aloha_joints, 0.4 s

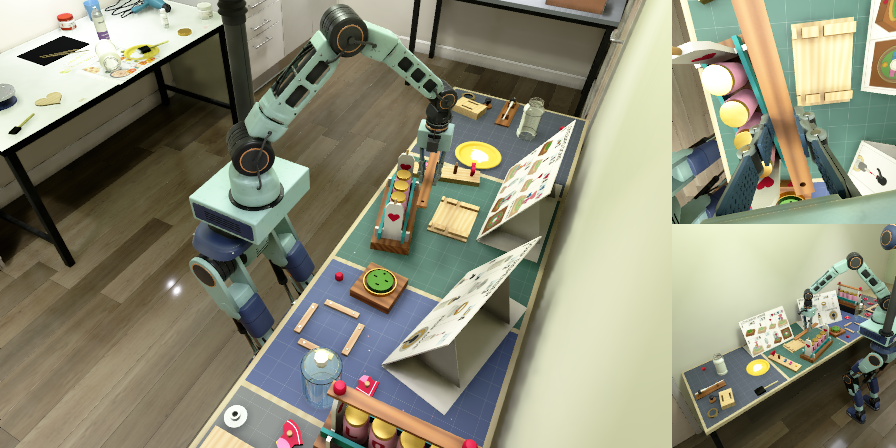R joints -47 37 1 96 0 47 126, 390 387 187, 1 1 -100, 98 20 1, 28. Torso joints 384. Base. Camera 702 -795 1141, -34 63 -70, 88 48 1
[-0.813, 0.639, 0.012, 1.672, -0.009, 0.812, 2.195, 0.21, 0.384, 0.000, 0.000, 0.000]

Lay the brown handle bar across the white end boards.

[-0.863, 0.440, 0.028, 1.831, -0.010, 0.857, 2.213, 0.00, 0.384, 0.000, 0.000, 0.000]
